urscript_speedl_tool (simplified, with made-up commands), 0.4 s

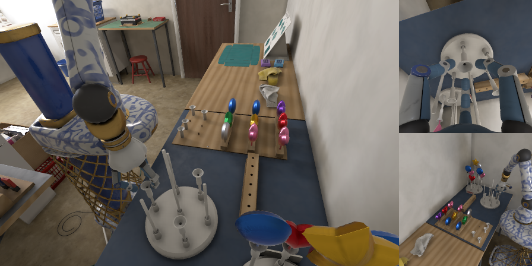R -180 437 329, 13 99 1, 85 -11 52, 42, tips 0 -30 147, 25 15 147, -24 14 147. Base. Camera 600, -4 64 77, 100 7 0

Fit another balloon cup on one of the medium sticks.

speedl(in_tool([0.128, 0.082, -0.110, 0.05, 0.01, 0.00]), a=5)
rq_move(172)
set_thumb([0.000, 0.000, 0.000])
set_index([0.000, 0.000, 0.000])
set_middle([-0.003, 0.000, 0.001])
set_base([0.000, 0.000, 0.000])
